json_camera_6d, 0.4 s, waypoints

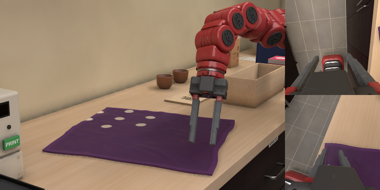R 134 97 1019, -15 96 -22, -95 -8 30, 35. L 410 11 863, -1 97 24, -84 -14 52, 80. Camera 407, 1 -97 -24
{"right": {"position": [0.134, 0.097, 1.019], "rotation": [-0.273, -0.256, -0.927, -0.950, -0.081, 0.302], "gripper": 0.035}, "left": {"position": [0.410, 0.011, 0.863], "rotation": [-0.542, 0.198, -0.817, -0.840, -0.136, 0.525], "gripper": 0.080}}

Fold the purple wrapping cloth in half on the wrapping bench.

{"right": {"position": [0.136, 0.156, 1.022], "rotation": [-0.271, -0.259, -0.927, -0.949, -0.088, 0.302], "gripper": 0.035}, "left": {"position": [0.410, 0.011, 0.863], "rotation": [-0.542, 0.197, -0.817, -0.840, -0.137, 0.524], "gripper": 0.080}}
